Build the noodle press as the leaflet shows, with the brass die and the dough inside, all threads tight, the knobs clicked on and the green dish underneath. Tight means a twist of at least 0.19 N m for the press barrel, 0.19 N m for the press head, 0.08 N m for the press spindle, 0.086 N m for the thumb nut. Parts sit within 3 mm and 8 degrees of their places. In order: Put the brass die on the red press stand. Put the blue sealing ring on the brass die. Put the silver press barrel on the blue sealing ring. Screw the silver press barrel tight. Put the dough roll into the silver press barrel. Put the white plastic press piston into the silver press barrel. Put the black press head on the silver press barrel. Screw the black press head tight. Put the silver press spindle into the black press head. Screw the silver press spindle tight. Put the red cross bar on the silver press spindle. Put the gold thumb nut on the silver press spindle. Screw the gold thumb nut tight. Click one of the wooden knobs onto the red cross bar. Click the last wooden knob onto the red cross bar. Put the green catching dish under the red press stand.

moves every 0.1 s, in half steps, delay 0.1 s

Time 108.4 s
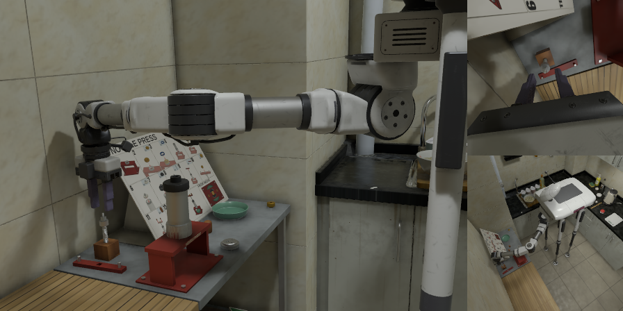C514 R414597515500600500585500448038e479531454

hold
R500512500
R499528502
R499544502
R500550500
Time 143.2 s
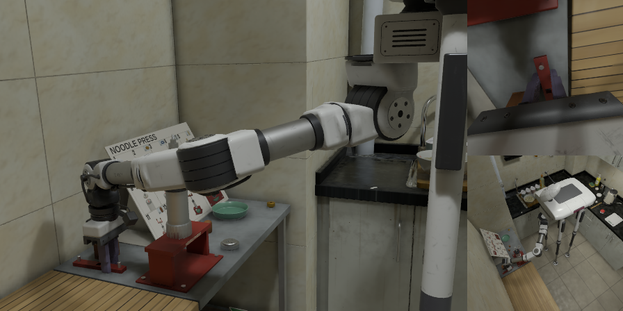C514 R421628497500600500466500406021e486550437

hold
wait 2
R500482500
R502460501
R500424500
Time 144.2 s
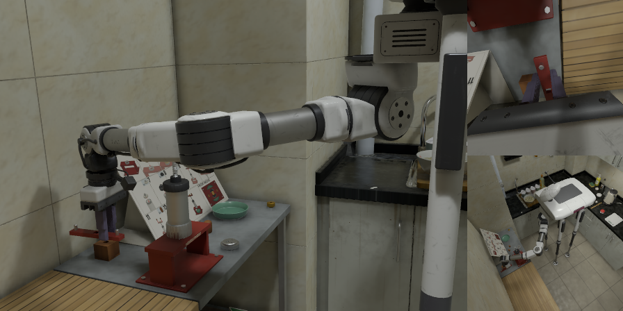C514 R421605497500600500468500405021e486539435

R523372506501478498500
R533376505501468498500
R540380506500458500500
R553386507500446500500
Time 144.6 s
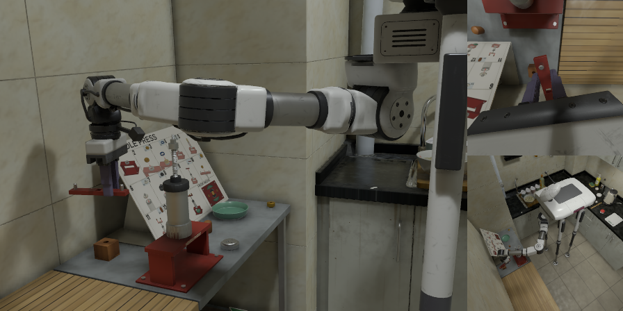C514 R427579498500600500486500401021e487525432

R564390510501434498500
R575398510501422498500e525442481
R585406514501412498500
R592412515501406498500
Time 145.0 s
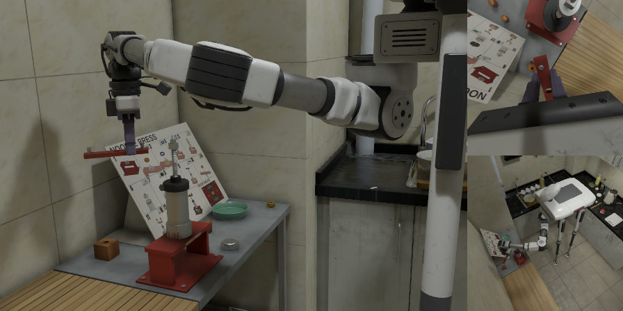C514 R441556500500600500535500406021e492512428

R593414513501406498500
R586428513501412498500
R573450511501424498500e528456490
R543488508501452498500e506500492
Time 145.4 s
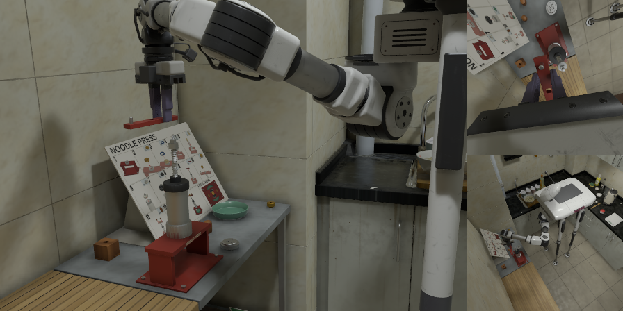C514 R459540503500600500584500446021e500498425

R517516504500480500500e493522493
R503524502500494500500
R502512501
hold
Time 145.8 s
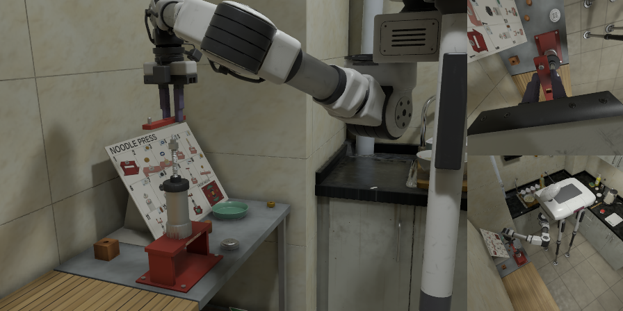C514 R463542504500600500591500459021e500499423

hold
hold
hold
R512508494500498500500
R521516490
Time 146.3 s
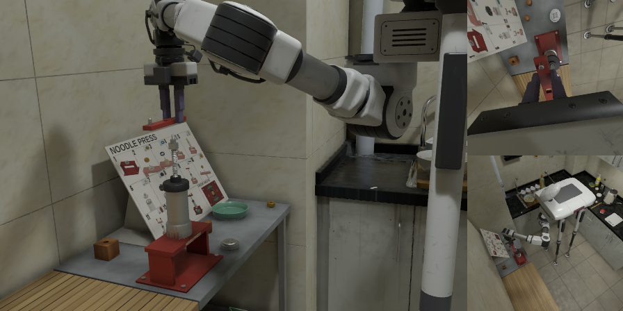C514 R463542504500600500591500459021e500499423

R520520489
R511520495
R504520498
R501520498
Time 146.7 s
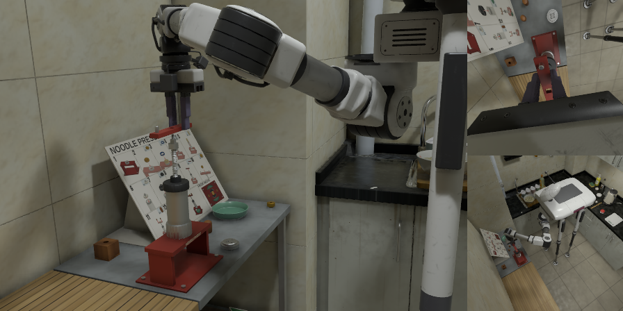C514 R466547502500600500592500460021e502501420

R501518498
R500518500
R500516500
R500514500
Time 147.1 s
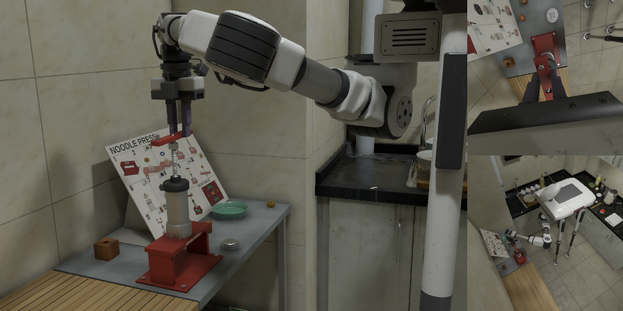C514 R467551502500600500592500460021e501503419

R500508500
hold
hold
R500502500500500500513
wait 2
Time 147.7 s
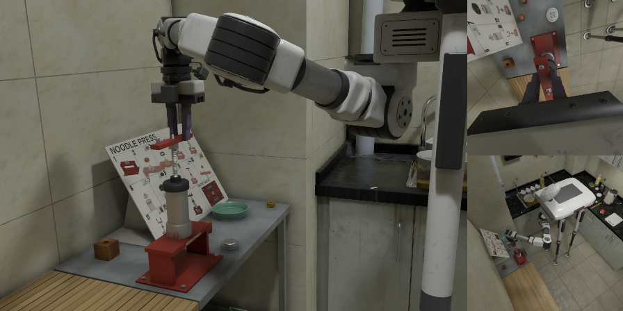C514 R467552502500600500592500460021e501503419

hold
hold
hold
hold
hold
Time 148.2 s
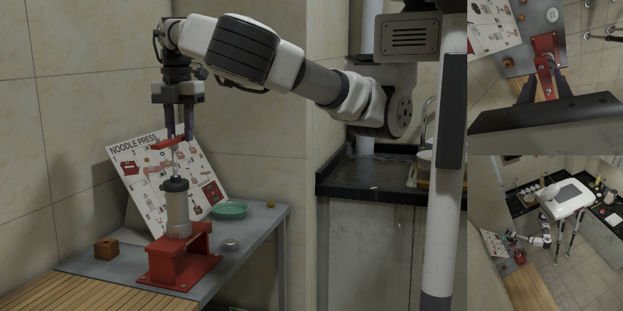C514 R467552502500600500592500460034e501503419

R500488500
R500472500
R500450500
R500438500
R502444501
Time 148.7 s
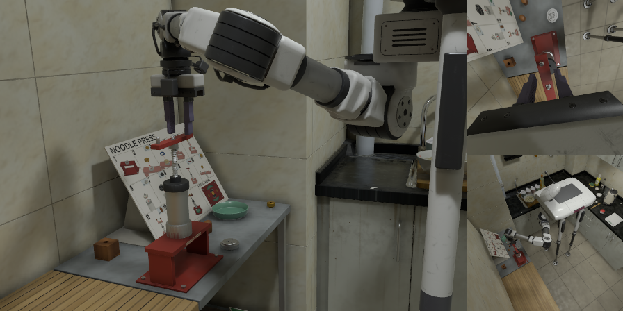C514 R467549502500600500592500460034e502501420

R500462500
R500482500
hold
hold
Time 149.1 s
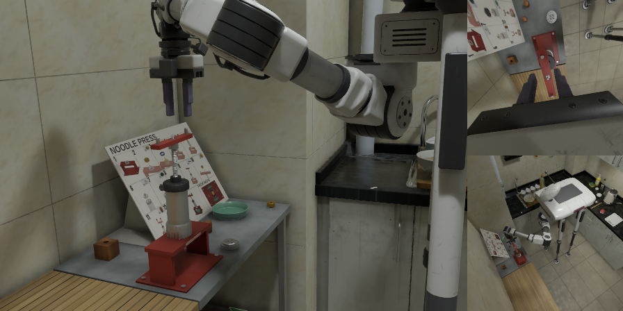C514 R467538502500600500592500460034e503498421

hold
B496499500
B486497500
B470493500
B456490500
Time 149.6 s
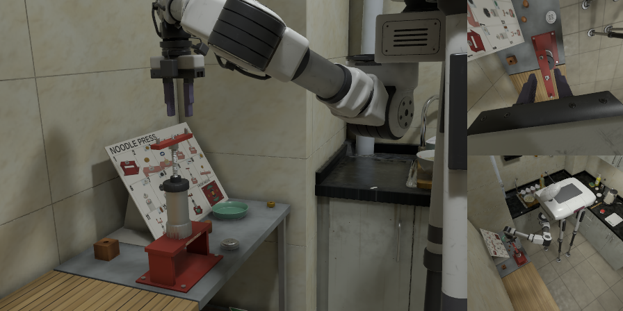C514 R467539502500600500592500460034e505498421

B446487500
B443486500
B445487499
B453489499
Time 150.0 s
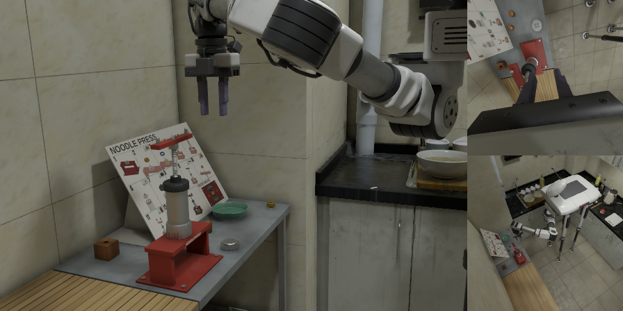C514 R489538497500600500592500460034e525497417

B465492500
B480495500
hold
hold
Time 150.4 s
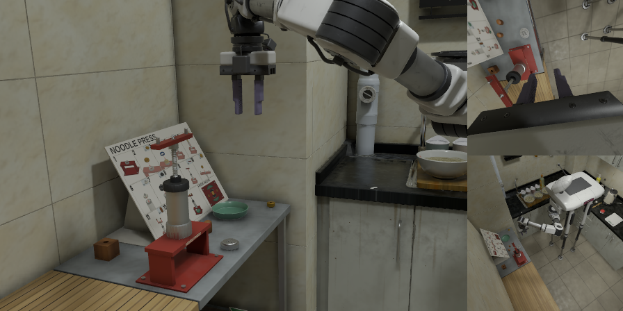C514 R506538494499600500592501460034e541497414

hold
hold
hold
hold
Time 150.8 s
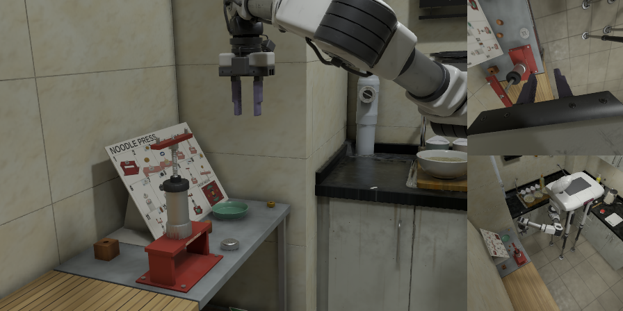C514 R505538495500600500592500460034e541498414

hold
R502508511500490500508
R505516525500478500500
R509532547497458501500e476502532
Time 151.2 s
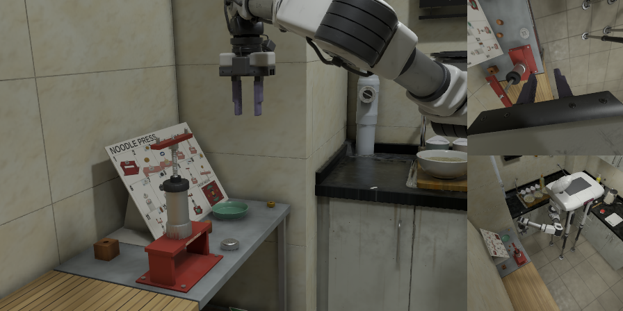C514 R505539495500600500593500462034e541497414

R511546568497440501500e462512549
R517560589497422501500e446526567
R519568600497412501500e447522580
R521572604498408499500e449524589
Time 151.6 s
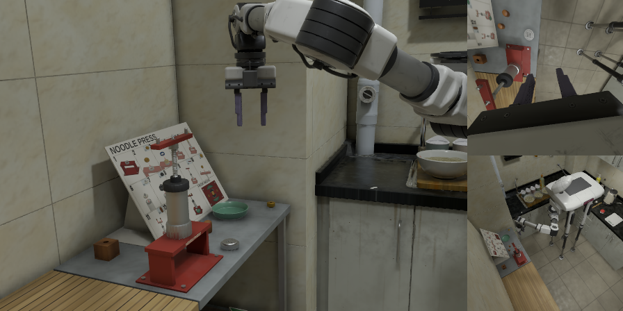C514 R508548509500600498600500501042e533499424

R521572604498406499500e452532591
R521570607498406499500e459528598
R521572607499406497500
R521570607499404497500
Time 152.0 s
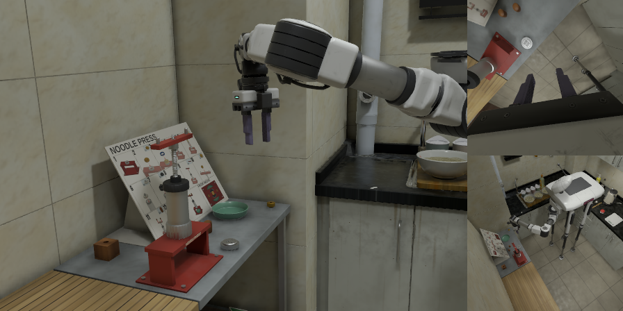C514 R512563530503600496578500563042e523505444

R521570607499404497500
R520570608501406496500
R520572608501406496500
R520572608502406497500
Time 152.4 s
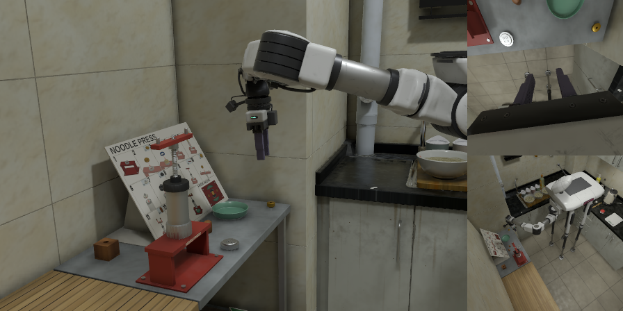C514 R516578553508600498521501598042e520508464

R520570608502406497500
R520570608505406496500
R517570609505406496500
R516574608504406498500
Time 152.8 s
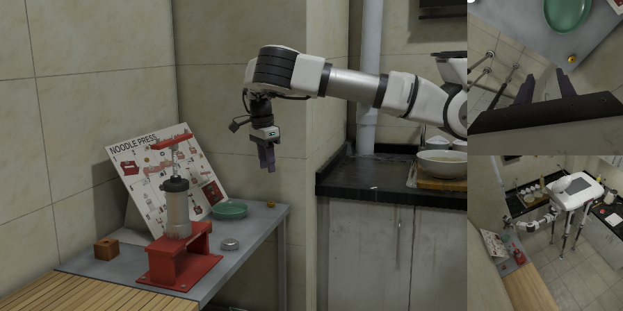C514 R520591572510599503463501593042e520515484

R515578602504412498500e527534591
R512590578506434499500
R505596549504458501500
R500580522503478499500
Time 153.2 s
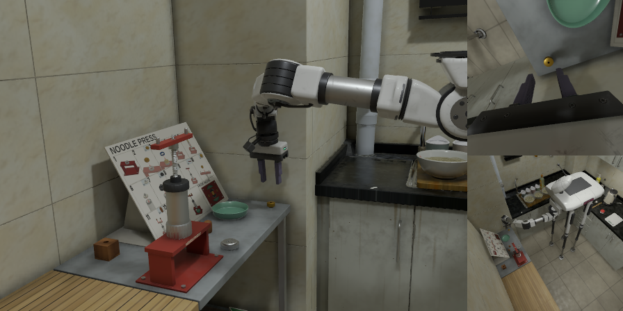C514 R524609595507599511413501550042e525523503

R497552508
R499524502502498501500
R500510500
hold
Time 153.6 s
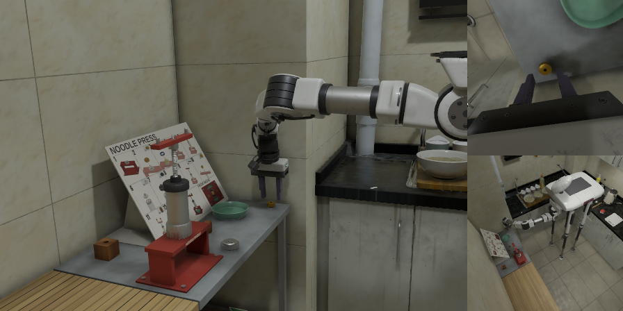C514 R524622598506599513409500541042e527530507

hold
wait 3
R498500499
R497500501
hold
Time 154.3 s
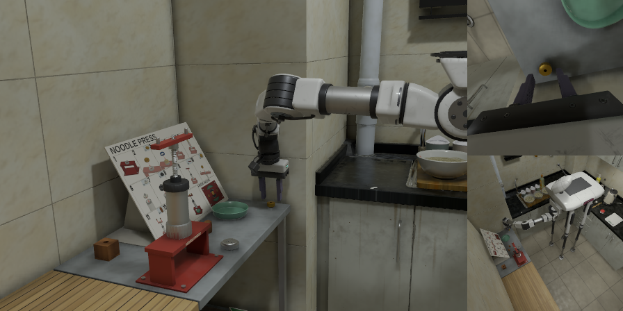C514 R524622598505599513409500541042e527530506

R500500500
hold
hold
R498510499
R498520496
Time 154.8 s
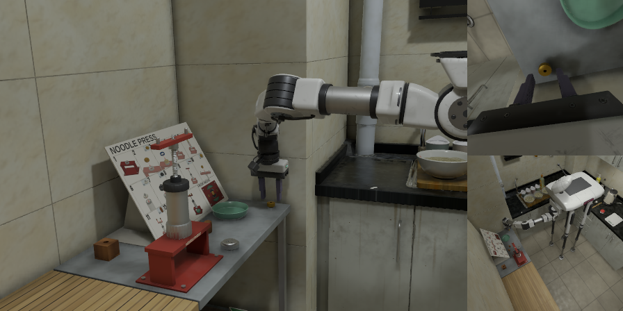C514 R524622598505599513409500541042e527530506

R498526496
R498524499
R502516501
R502506501
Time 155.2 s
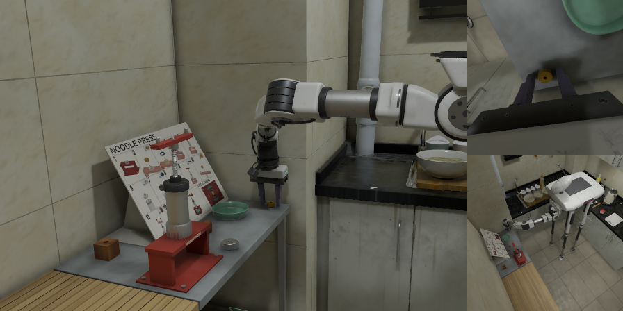C514 R524627597505599513409500541042e527533507

hold
R500500500500500500477
R500500500
hold
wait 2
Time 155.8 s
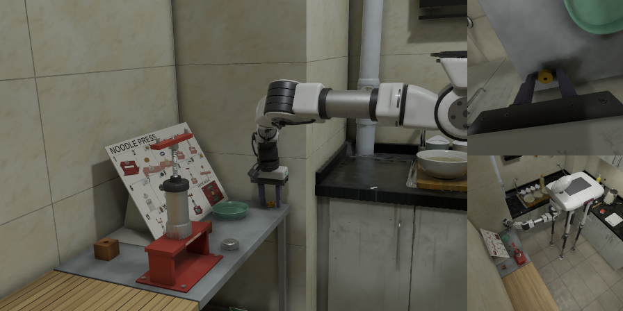C514 R524627597505599513409500541039e527533507

hold
hold
hold
hold
R500500500500500500490
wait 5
R500482500
R498462499
R494430488500496500500
